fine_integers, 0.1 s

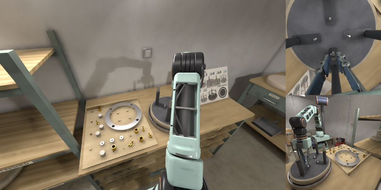R 553 -341 127, 5 -3 -100, 57 82 1, 24. Base. Camera 2 108 680, 75 -25 -61, -31 -95 0
55306,-34081,12674,9187,29460,-178,2402,0,0,0

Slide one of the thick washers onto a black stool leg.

55307,-34067,12585,9192,29458,-185,51,11,-8,3
